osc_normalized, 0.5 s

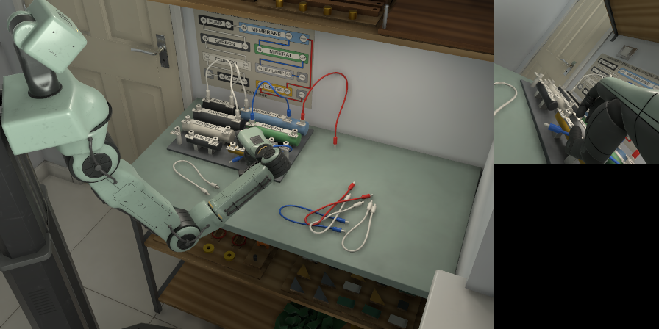R 542 317 98, -1 56 -83, -7 83 56, 8, tips 22 37 128, 24 76 130, 8 52 90, -13 49 80. Base. Camera 150 -1047 1249, 22 73 -65, 95 -32 -4

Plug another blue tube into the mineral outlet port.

[-0.001, 0.033, -0.060, 0.010, -0.001, 0.001, 0.85, 0.000, 0.000, 0.000, 0.000, 0.000, 0.000, 0.000, 0.000, 0.000, 0.000, 0.000, 0.000, 0.000, 0.000, 0.000]
